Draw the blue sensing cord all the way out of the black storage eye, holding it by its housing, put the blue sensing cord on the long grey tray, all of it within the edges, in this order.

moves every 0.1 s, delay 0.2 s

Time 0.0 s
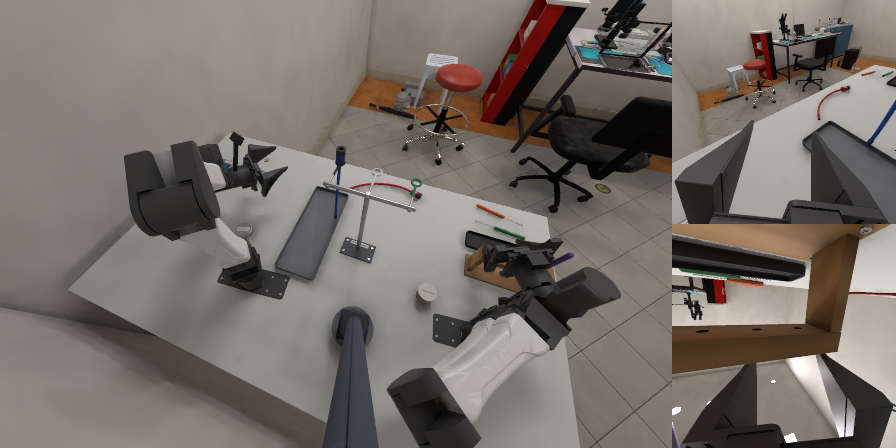C557 R607629320499515599404526495075 L458614381579522558547539421075

hold
L501497499503501503500
L502492498507502509500
L503485496512504516500
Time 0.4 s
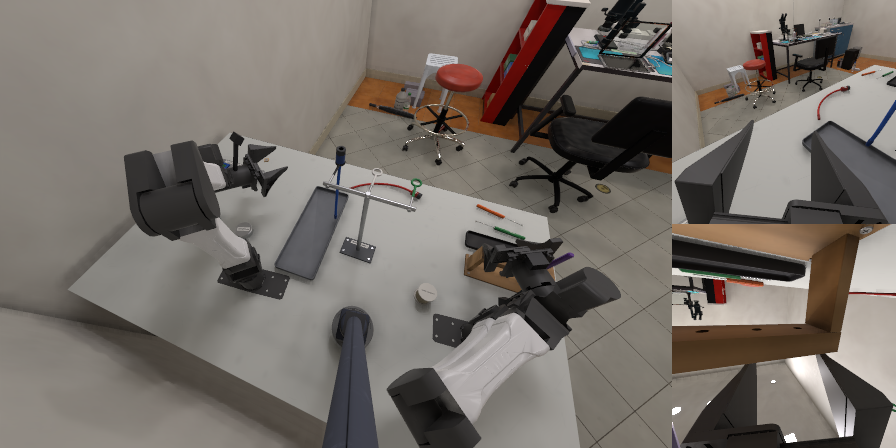C557 R607629320499515599404526495075 L458614381579522558547540421075

L505479494517506521500
L507476490520509524500
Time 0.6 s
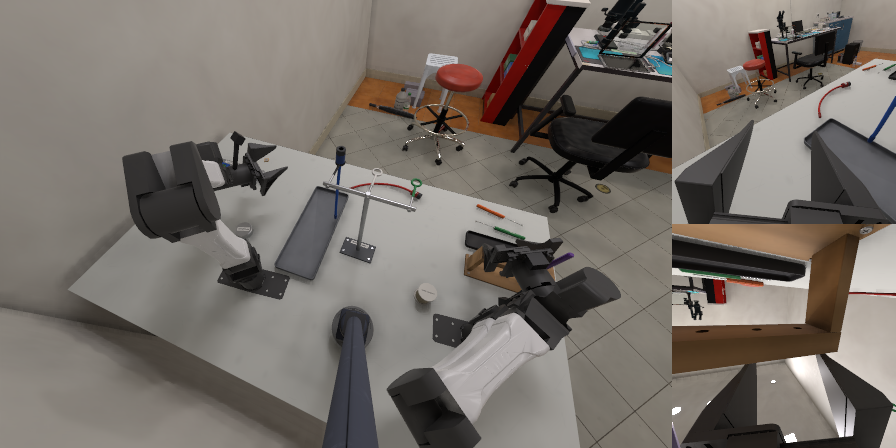C557 R607629320499515599404526495075 L458612381578525558541549423075

L509475487521510526500
L511476484521511527500
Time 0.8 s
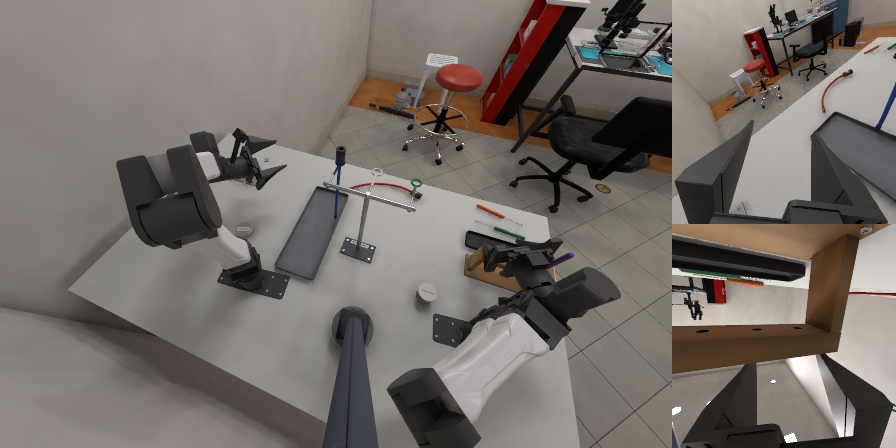C557 R607629320499515599404526495075 L459607379576530558529564429075

L513477483521512526500
L514478482521513526500
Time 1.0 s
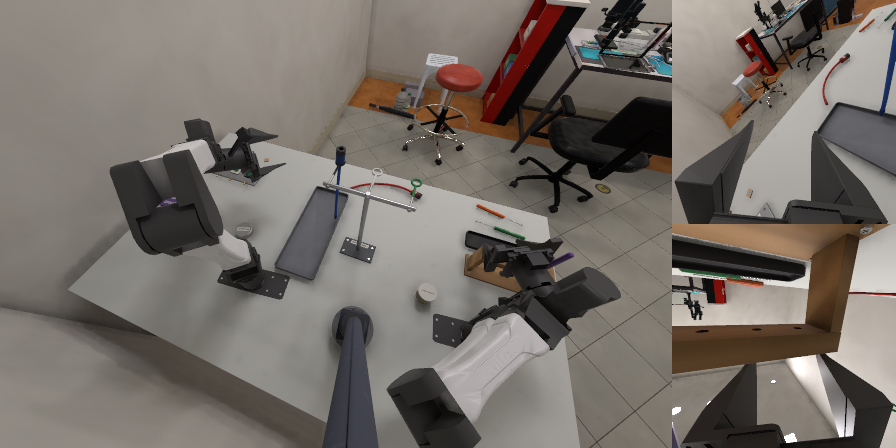C557 R607629320499515599404526495075 L461603377574535557512577437075

L514478481521514525500
L515479480521515525500
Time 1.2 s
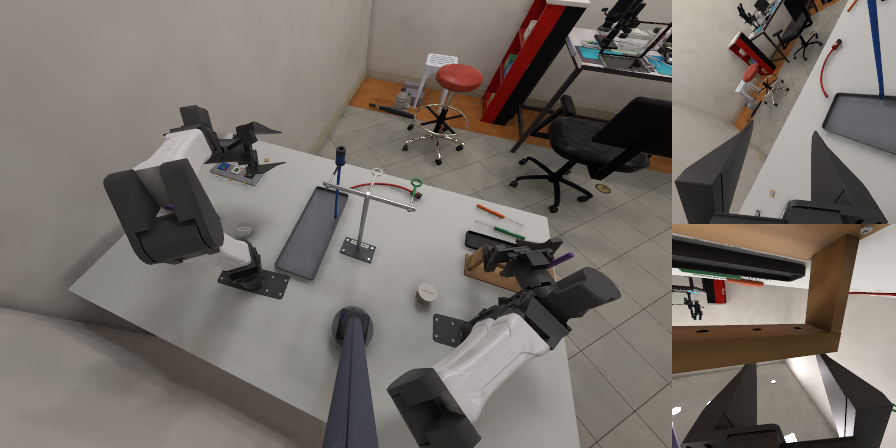C557 R607629320499515599404526495075 L464598374573539556494585448075

L514480480520515525500
L514481479520516525500
